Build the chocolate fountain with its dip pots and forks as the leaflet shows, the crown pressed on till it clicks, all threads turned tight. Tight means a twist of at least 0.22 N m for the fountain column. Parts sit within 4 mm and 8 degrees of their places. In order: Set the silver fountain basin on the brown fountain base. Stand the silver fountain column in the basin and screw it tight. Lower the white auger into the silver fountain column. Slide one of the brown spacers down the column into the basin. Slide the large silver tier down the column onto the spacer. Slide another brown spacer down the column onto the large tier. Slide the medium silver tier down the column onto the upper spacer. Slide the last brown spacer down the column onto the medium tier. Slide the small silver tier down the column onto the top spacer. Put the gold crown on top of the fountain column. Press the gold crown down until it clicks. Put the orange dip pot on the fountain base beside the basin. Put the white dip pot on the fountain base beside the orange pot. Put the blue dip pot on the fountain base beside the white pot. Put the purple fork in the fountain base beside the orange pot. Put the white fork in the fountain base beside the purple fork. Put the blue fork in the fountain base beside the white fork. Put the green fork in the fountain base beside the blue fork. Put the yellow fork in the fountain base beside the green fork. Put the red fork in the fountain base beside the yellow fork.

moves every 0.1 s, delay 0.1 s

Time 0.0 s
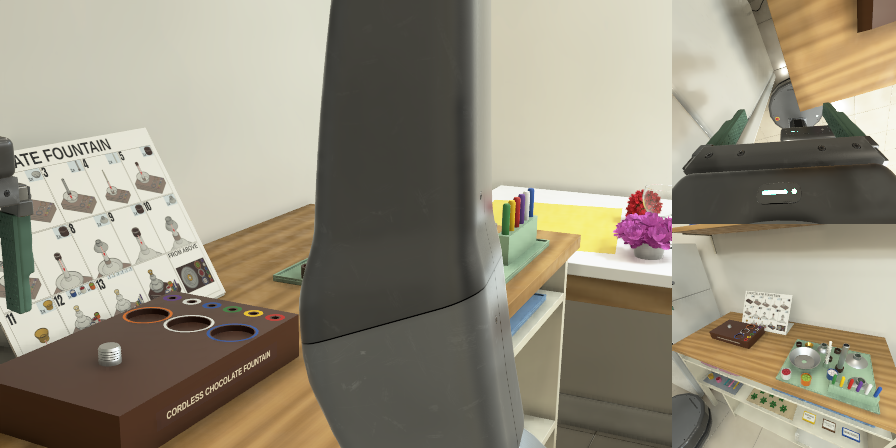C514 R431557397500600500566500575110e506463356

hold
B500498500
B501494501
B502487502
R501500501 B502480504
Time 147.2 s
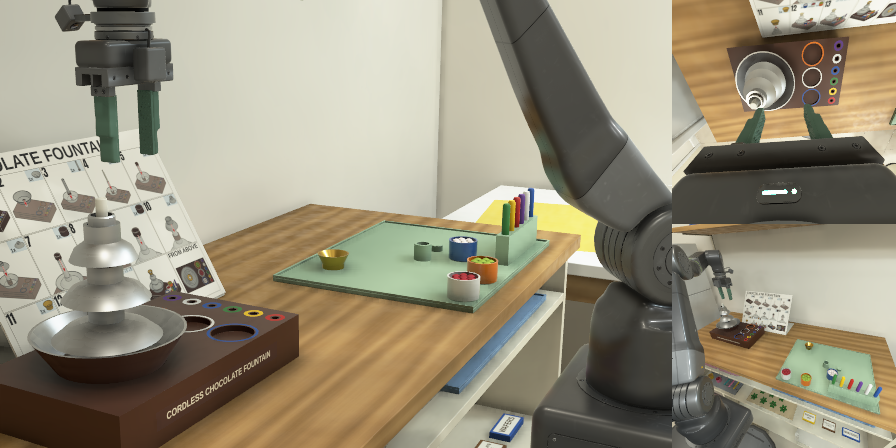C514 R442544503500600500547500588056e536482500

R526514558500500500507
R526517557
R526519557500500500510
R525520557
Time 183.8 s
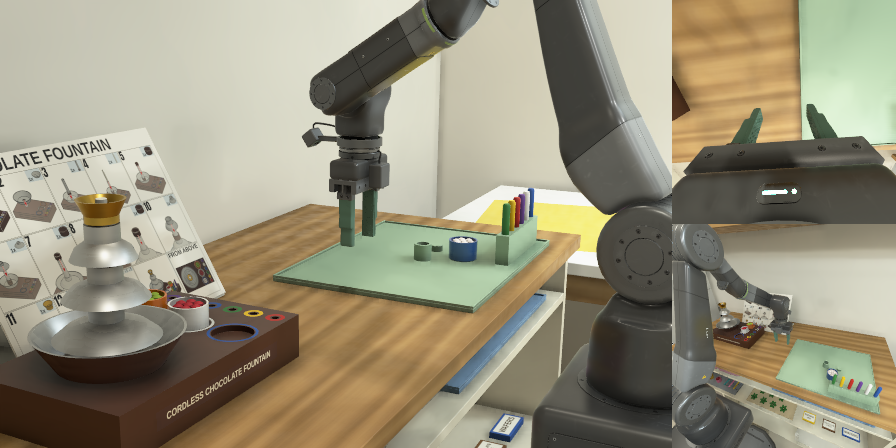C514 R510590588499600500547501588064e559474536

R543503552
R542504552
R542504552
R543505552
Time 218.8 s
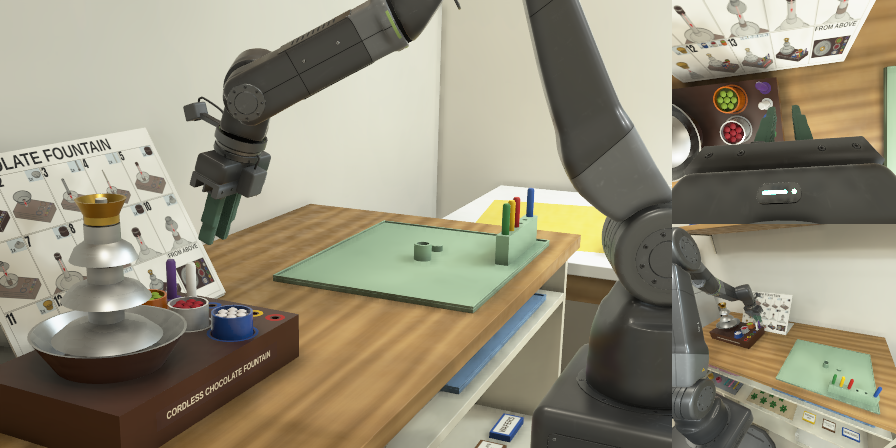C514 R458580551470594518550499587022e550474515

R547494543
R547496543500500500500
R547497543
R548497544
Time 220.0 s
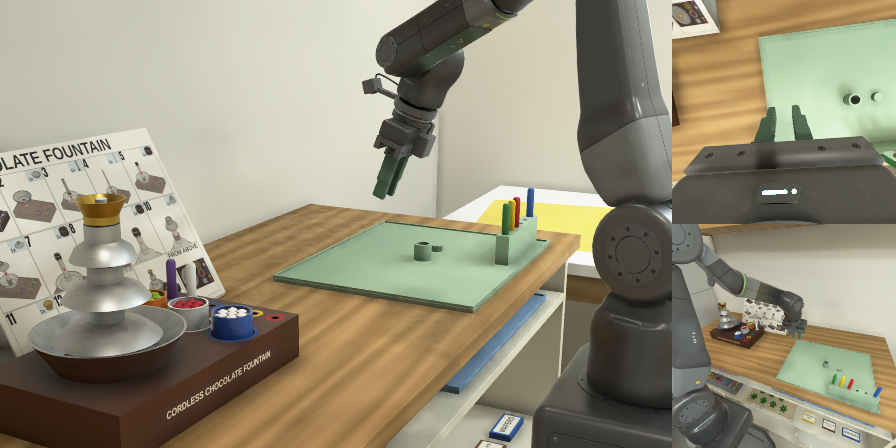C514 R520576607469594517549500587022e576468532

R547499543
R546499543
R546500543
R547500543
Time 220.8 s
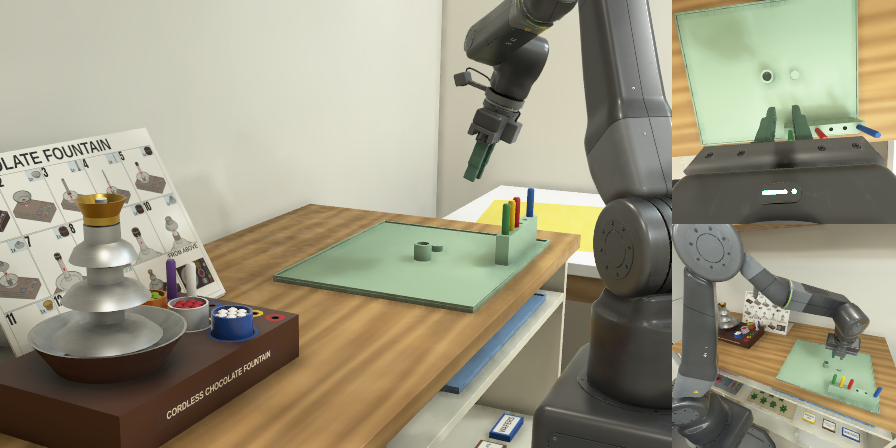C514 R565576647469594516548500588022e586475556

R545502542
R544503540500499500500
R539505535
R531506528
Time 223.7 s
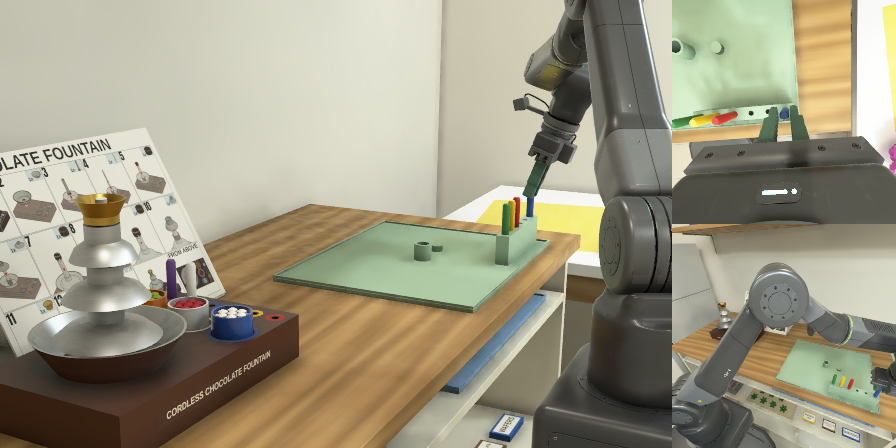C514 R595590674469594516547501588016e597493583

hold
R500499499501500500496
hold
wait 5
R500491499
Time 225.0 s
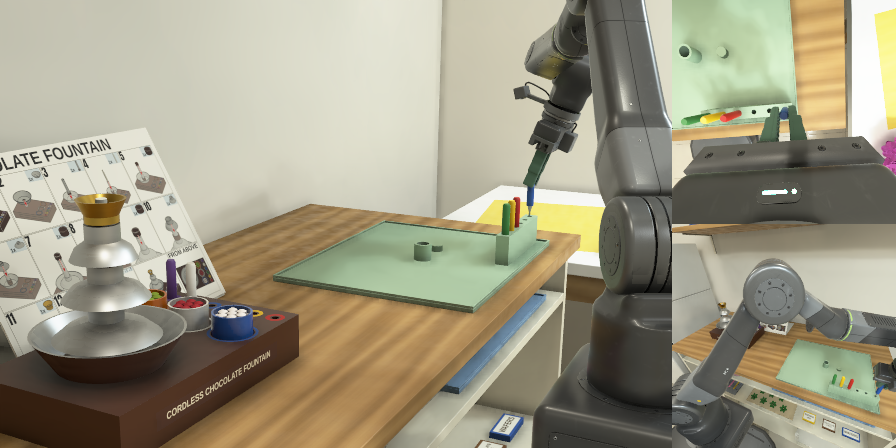C514 R595585675469594516547500588012e597491580

R483478481
R470486469
R460490459
R455493453
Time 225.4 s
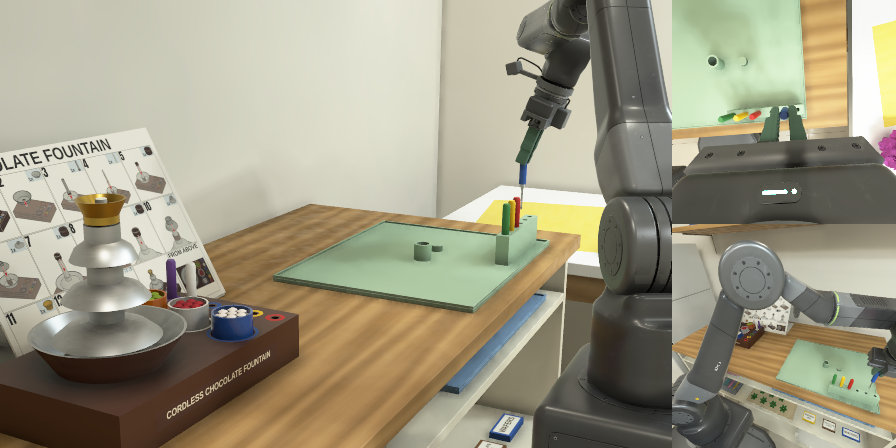C514 R590573669470594517547500588012e594483571

R454495451499500500500
R454497451
R454498452
R454498452500501500500
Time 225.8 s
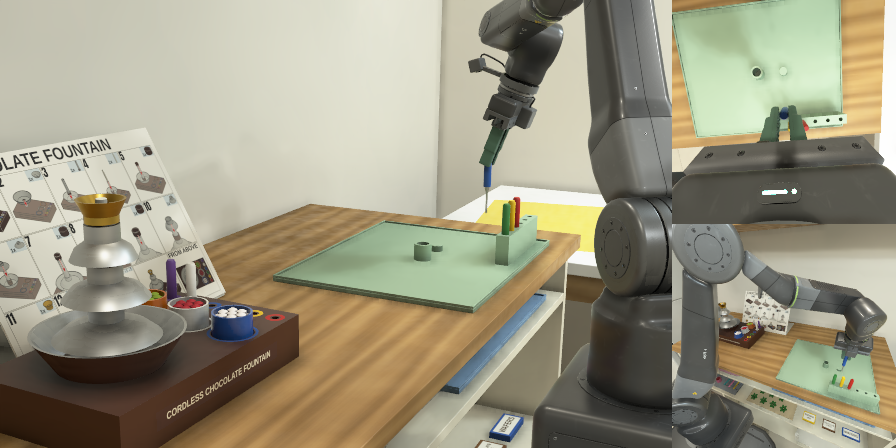C514 R567570647470594516547500588012e587474554

R454498452
R454498452
R455499452
R454499452
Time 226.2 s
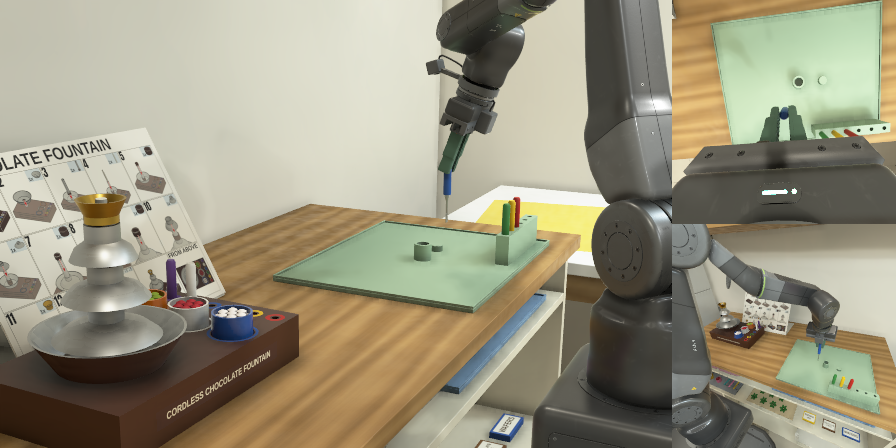C514 R546570627470594517548500588012e583468538

R454499452
R454500452
R455500452
R454500452500501501500
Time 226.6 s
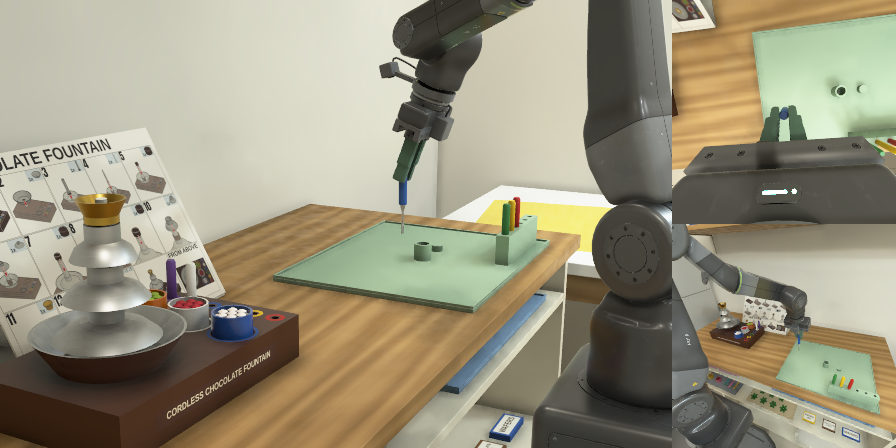C514 R525570606470594517548499588012e580466527

R454500452
R454500452
R454500453499500500500
R454501453
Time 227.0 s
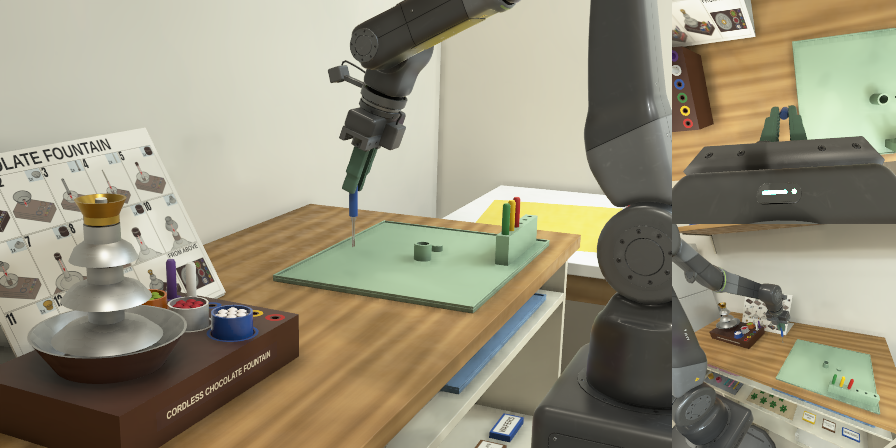C514 R504570586470594518549499587012e577465520

R454502453
R454502453
R454503453
R454504453500501501500
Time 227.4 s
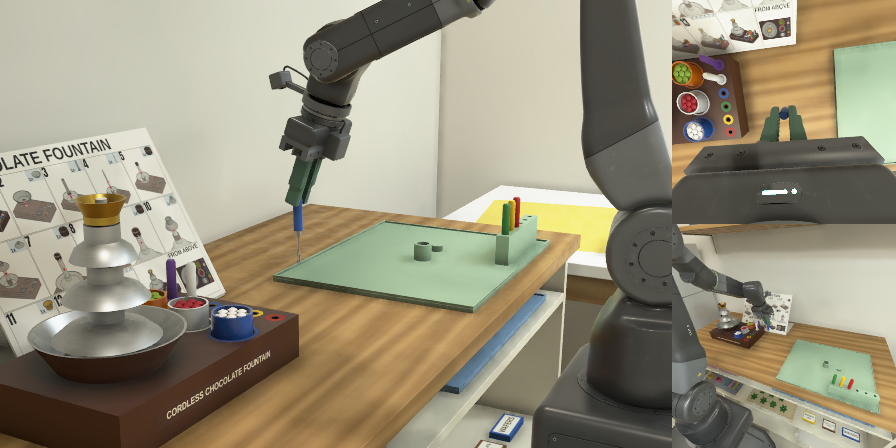C514 R486571568471594517549500587012e569467516

R455505454
R461506460
R469507468
R480507480
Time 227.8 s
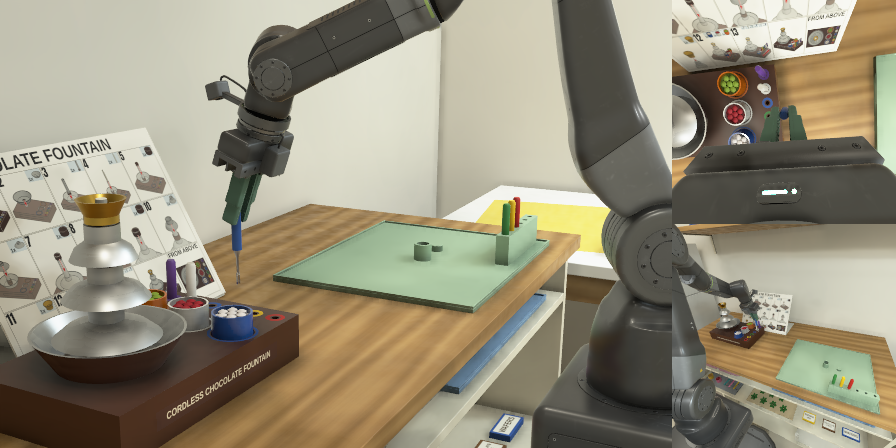C514 R464573546471594518550499586012e557471512

R489507489
R496504496
R500501499
hold
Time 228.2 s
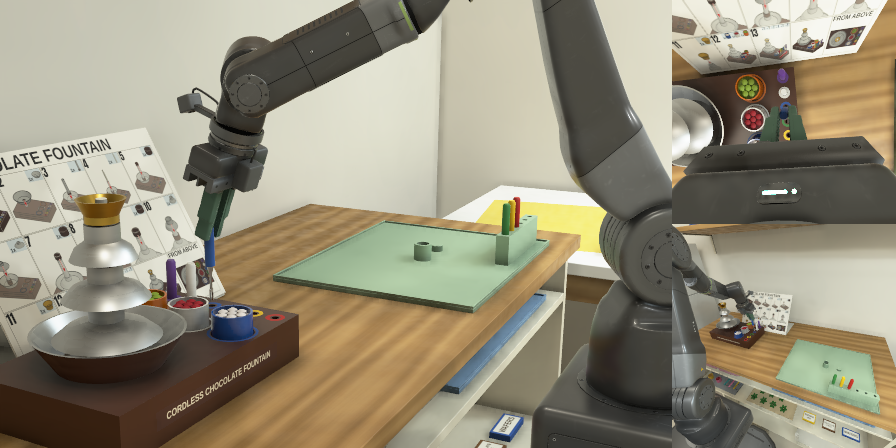C514 R457577540470594517550500587012e551473510

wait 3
R502499501
R502499502
hold
hold
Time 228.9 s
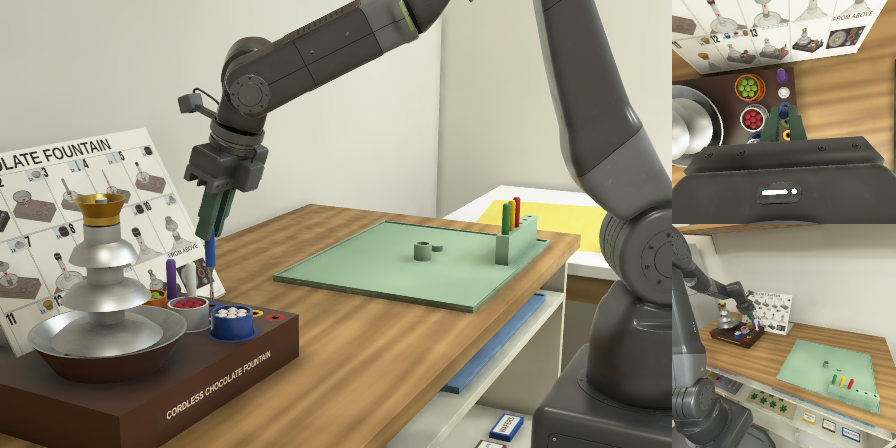C514 R458577541470594517550500587012e551473510

hold
R502503499
R502508499499500501500
R502513499
R502516500
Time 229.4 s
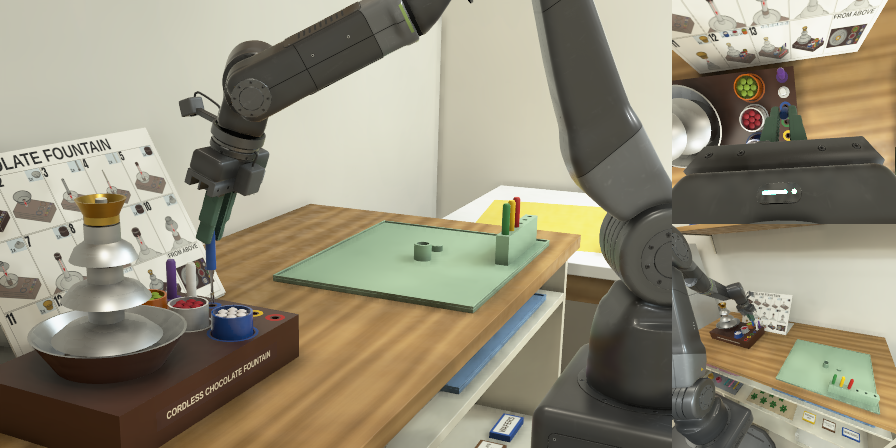C514 R458578540470594517550500587012e551473510

R501520500
R501523500
R501519500
R501512500
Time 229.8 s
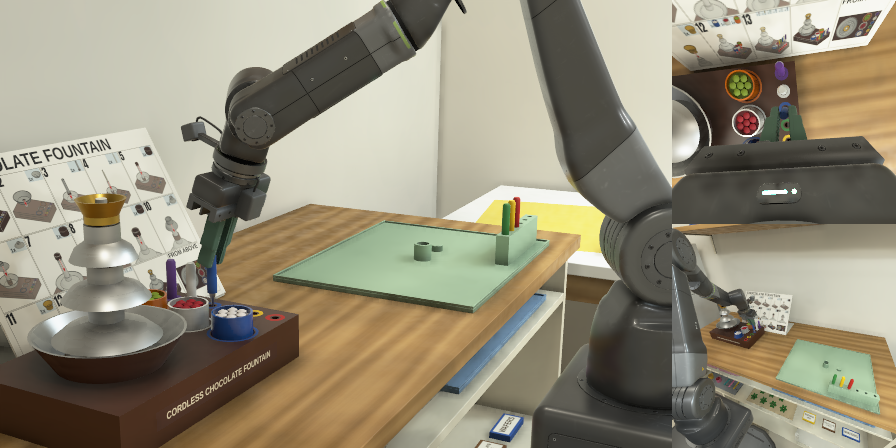C514 R458587540470594517550501587012e546476510

R501506500
hold
hold
R502499500500500500510
hold
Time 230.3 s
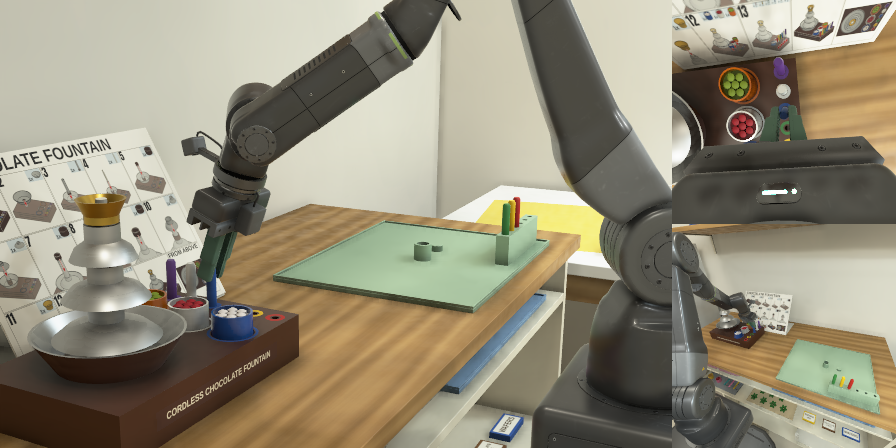C514 R458591540469594517550501587012e544477511

hold
hold
hold
R501499500
hold
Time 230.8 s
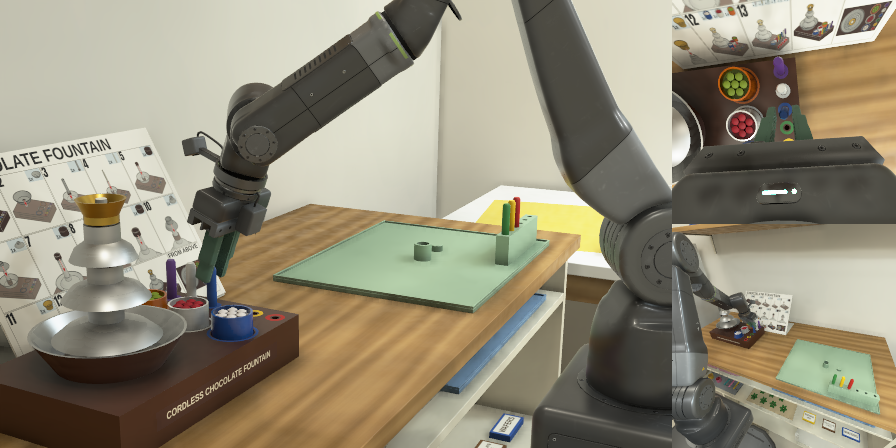C514 R458591540469594517550501587022e544477511

hold
R501491500
R502482501
R506477505
R513478510
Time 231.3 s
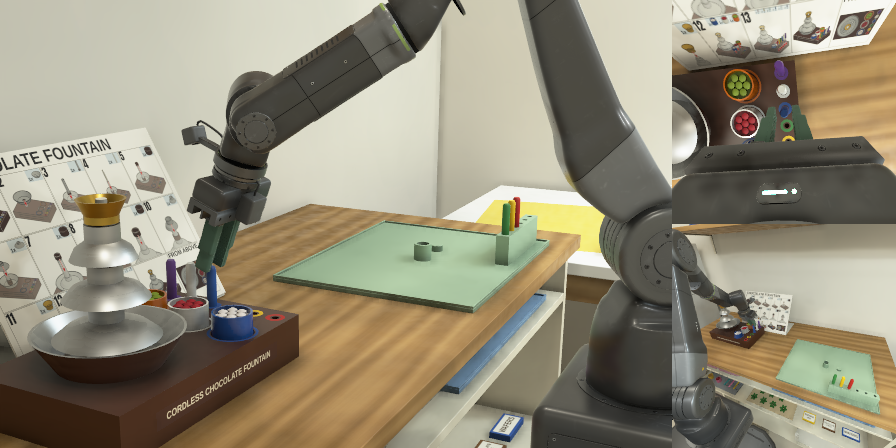C514 R458587540469594517550501587022e546476510

R526481522
R539486533
R546490540
R549494542500499499500
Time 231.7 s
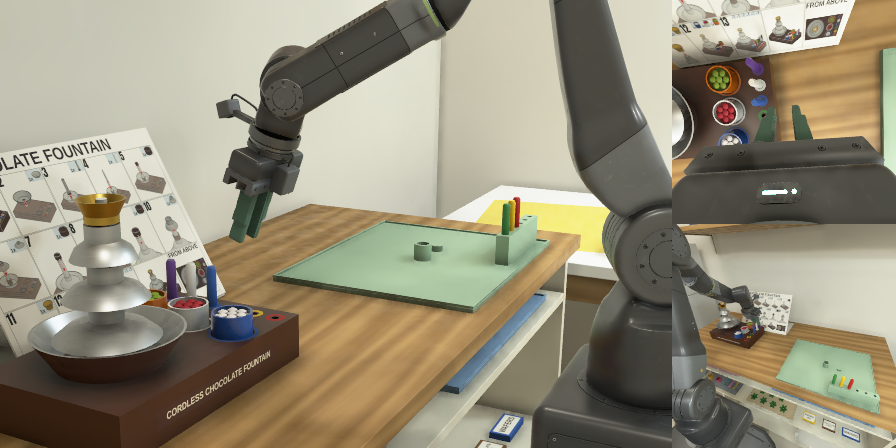C514 R471579551469594516550501587022e557471513

R550495542
R549496542
R549497542
R549498542
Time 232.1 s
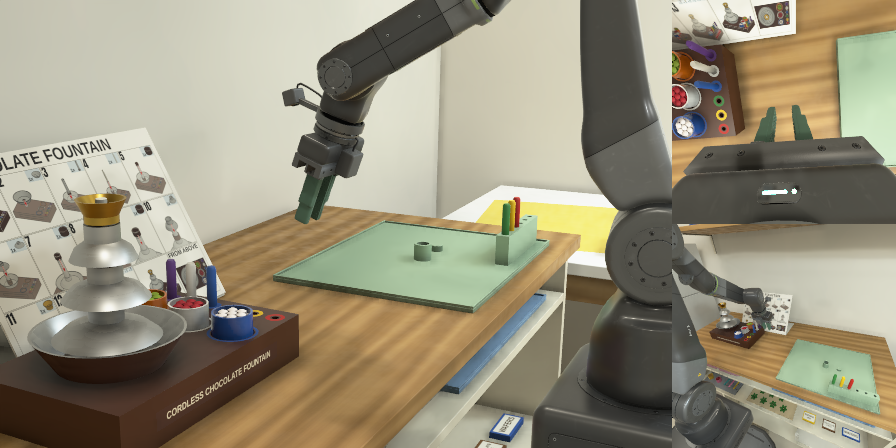C514 R493577569469594516549501587022e570467517

R549498543
R549498543
R549498543501499500500
R549499542
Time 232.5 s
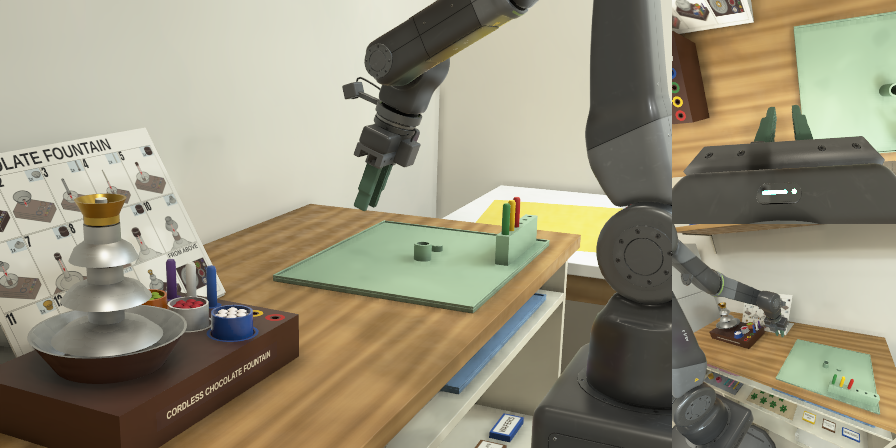C514 R515576588469594516549501587022e579465521

R549499542
R549499543
R549500543500500499500
R549501543
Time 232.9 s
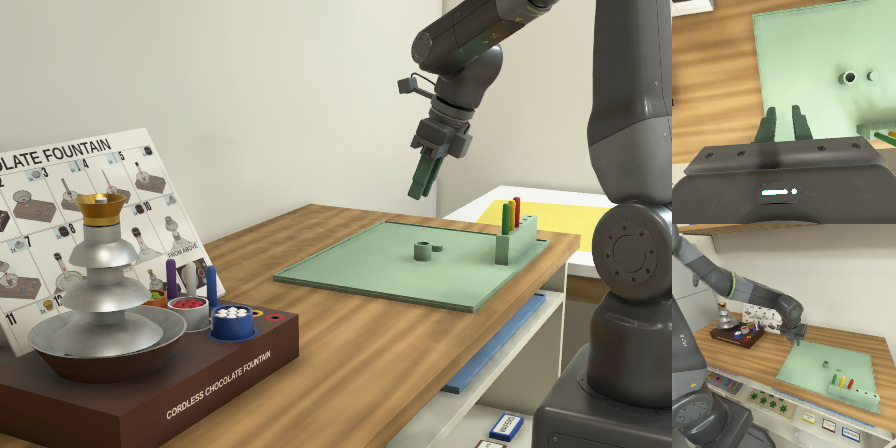C514 R537576606469594516548501588022e583465526

R549501543501499499500
R549502543
R548503542
R546504540
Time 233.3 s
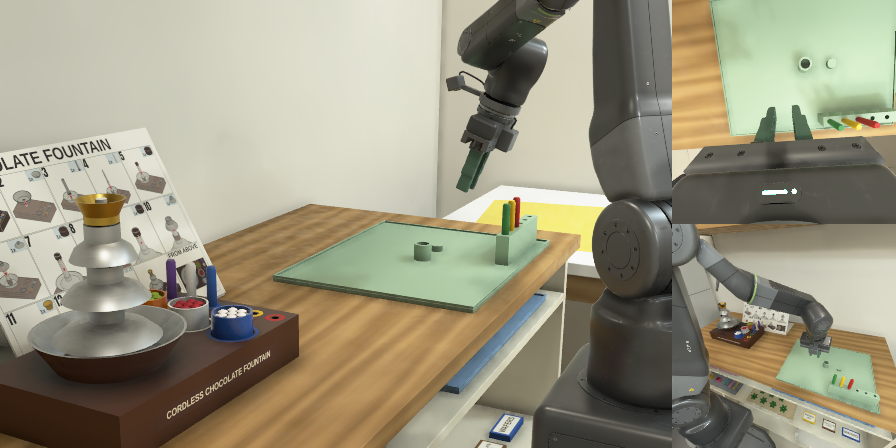C514 R558577624469594516547501588022e586468537

R540505535
R533506528
R521508517
R511508508
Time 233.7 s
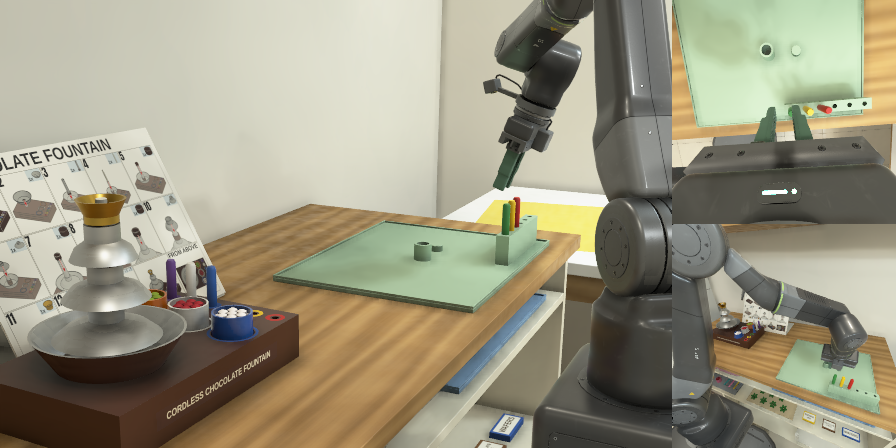C514 R575579638469594516547501588022e590472550

R504504503
hold
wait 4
R499499498
R498499498
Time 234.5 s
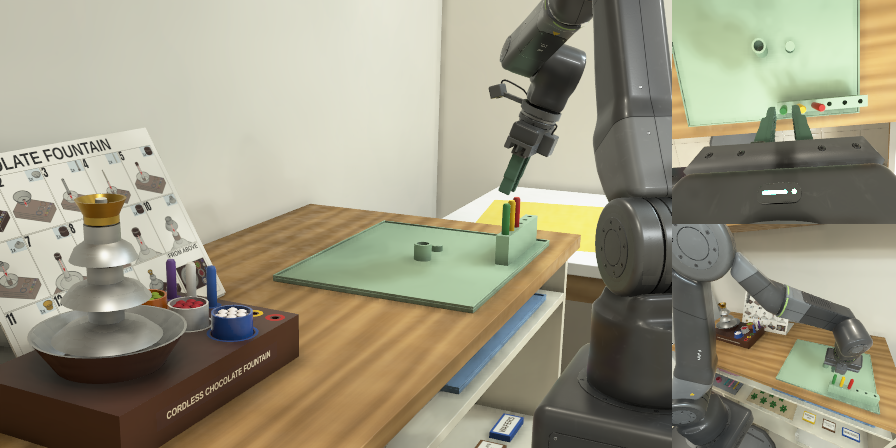C514 R577581639470594516547500588022e591473553

hold
hold
hold
R500509499
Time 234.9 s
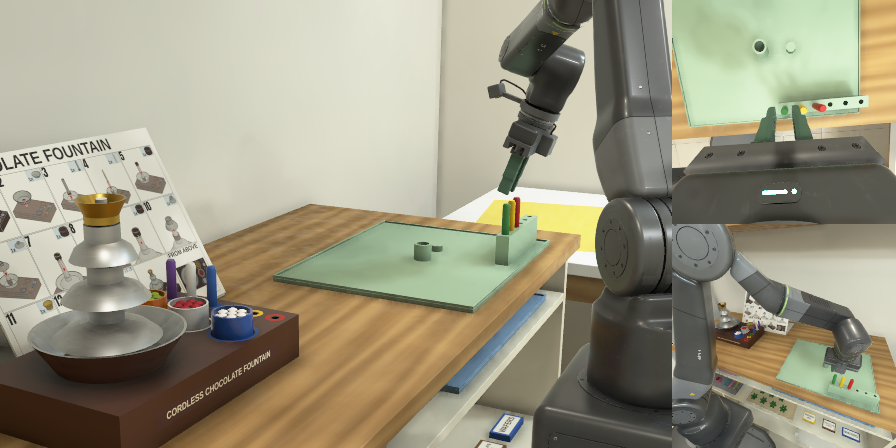C514 R576581639470594516547500588022e591473553

R500519499
R500522499
R500518498
R500510498
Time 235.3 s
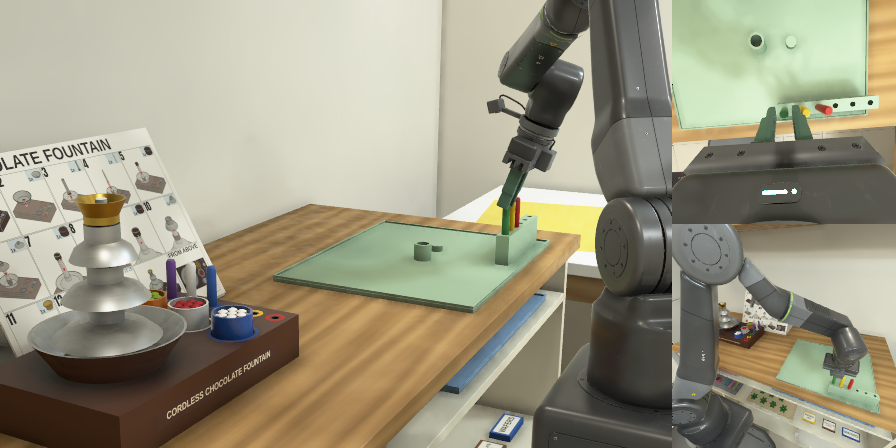C514 R576589639469594516547500588022e590475556

hold
hold
R500499499500500500486
hold
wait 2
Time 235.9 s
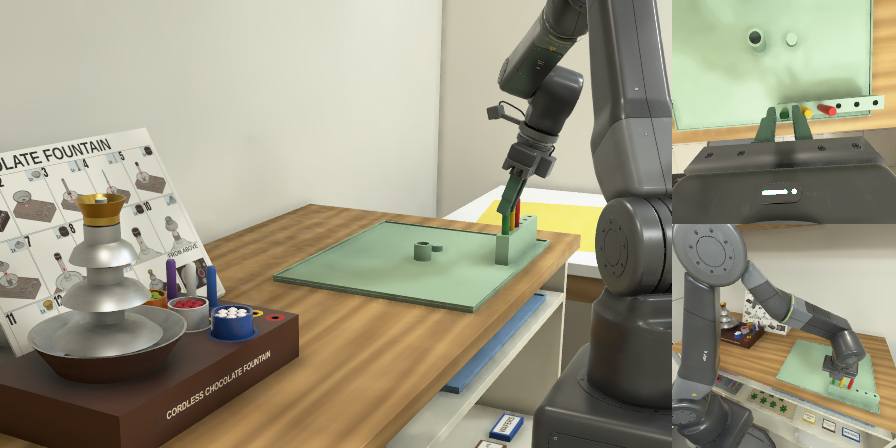C514 R576590639469594516547500588022e590475558

hold
hold
hold
R500499499500500500496
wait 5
R500492499
R500483499
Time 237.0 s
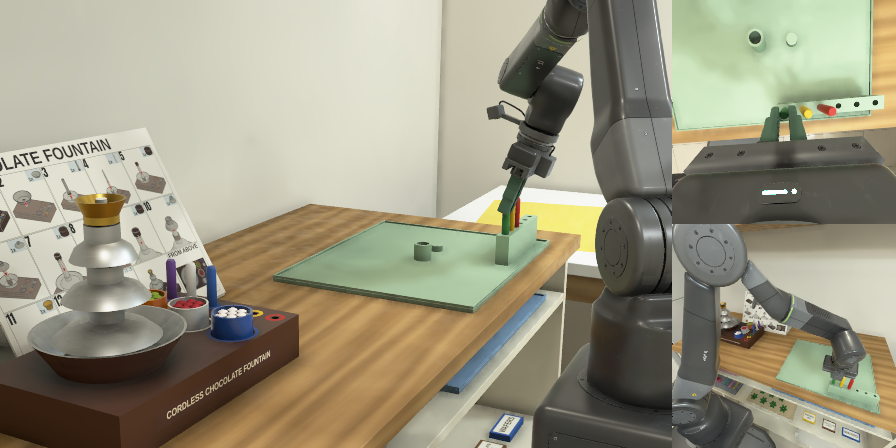C514 R576590639469594516547500588012e590475558

R500471499
R499464498
R494468493
R486476486
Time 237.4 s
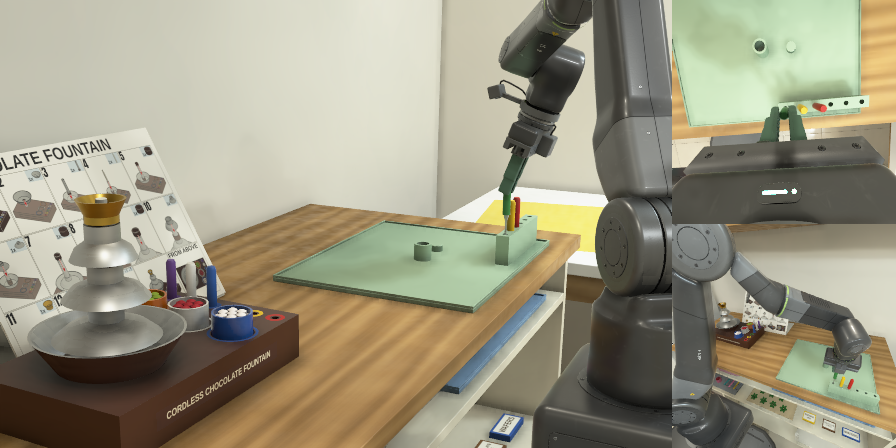C514 R576579639470594516547500588012e591472551

R473484473
R463489463
R457493457
R456496456500500500500
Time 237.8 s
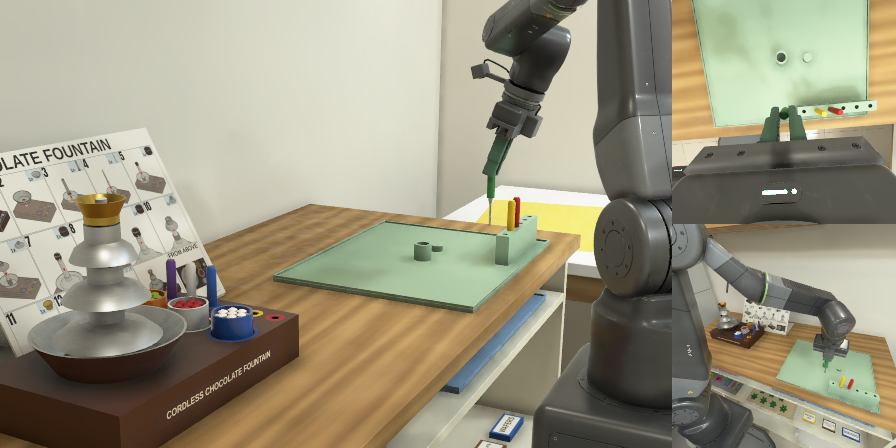C514 R568572631470594516547500588012e589468539

R455497456
R455498456
R455498455
R455499455500501500500
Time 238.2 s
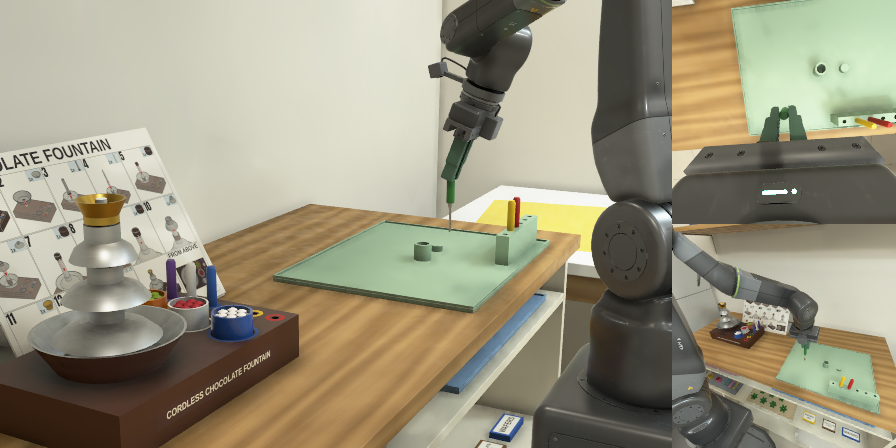C514 R548570613470594517547500588012e587465526

R455499456
R455499456
R456500456499500501500
R455501456
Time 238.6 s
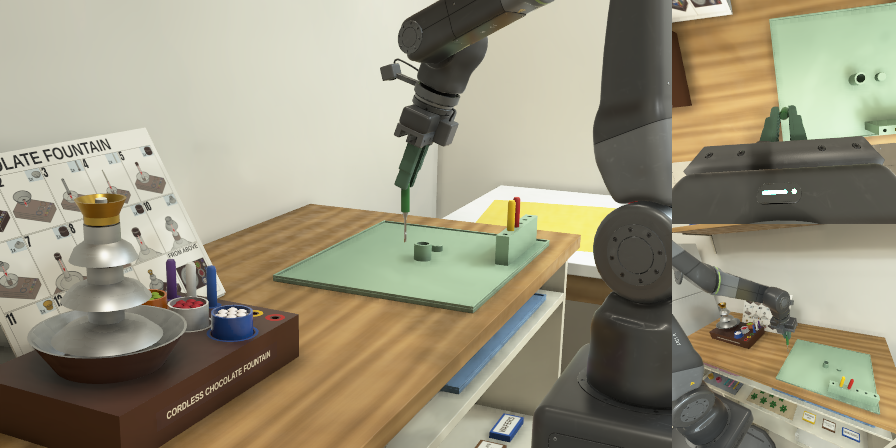C514 R525570591471594517548499587012e586464518

R455501457
R455501457
R455501457500501501500
R455502456
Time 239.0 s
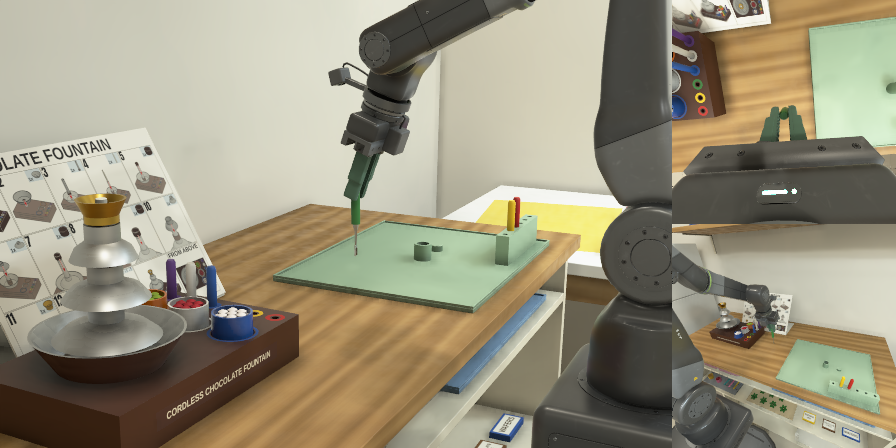C514 R505570573471594517549500587012e582464515

R455502456
R454503457
R455504458
R457505459
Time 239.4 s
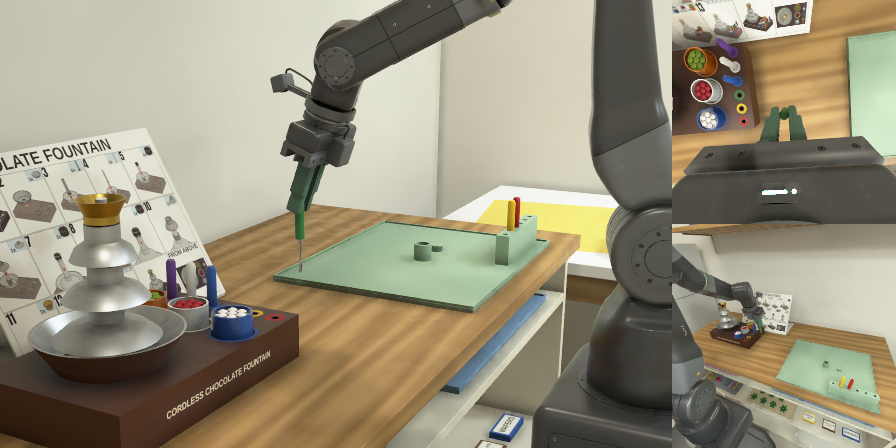C514 R485571554470594518550499587012e573466512

R463506465
R470508472
R481509482
R491508491
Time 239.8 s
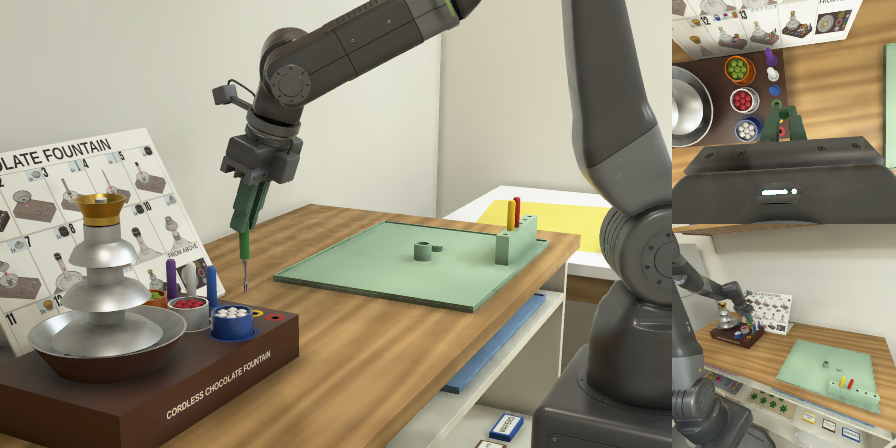C514 R469574540470594517549500587012e560469509

R498504497500501500500
hold
hold
R501499501
